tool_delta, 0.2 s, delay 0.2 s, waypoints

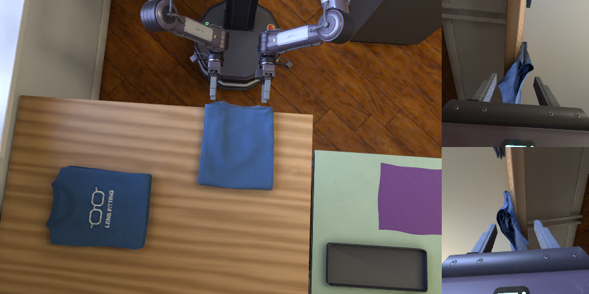R -21 1268 390, -6 9 -99, 0 100 9, 66. L 186 1269 378, -7 9 -99, 0 -100 -9, 66. Base. Camera 2074, 1 99 14, 100 -1 0

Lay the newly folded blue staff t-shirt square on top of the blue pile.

R500497529500500500500 L500503530500500500500 B500500500
